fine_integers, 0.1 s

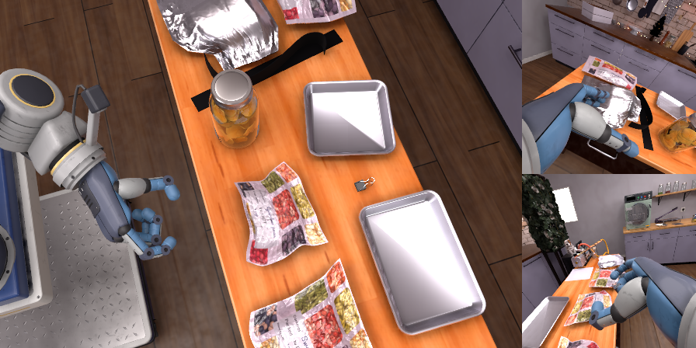R 590 -240 310, 81 -27 -52, -27 -96 7, 30, tips 13 9 93, 13 68 92, 6 36 63, -9 34 55. L 564 288 216, 46 -76 -46, -77 -60 22, 81, tips 13 10 103, 18 -89 104, 3 -89 105, -11 -90 102. Camera 651 -404 836, 10 34 -94, 95 -30 -1
58971,-23973,31030,25596,-3013,14260,3000,1309,945,9261,1274,6792,9231,564,3619,6299,-854,3385,5521,56364,28761,21583,20934,-8474,11045,8060,1259,1026,10333,1776,-8897,10428,333,-8946,10527,-1057,-9014,10208

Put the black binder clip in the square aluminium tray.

63230,-22768,28062,26362,-2394,13665,2383,1309,1646,9161,1374,6092,9031,563,3619,6099,-854,3386,5321,56355,28769,21585,20934,-8481,11053,8060,1259,1026,10333,1776,-8897,10428,333,-8946,10526,-1058,-9014,10208
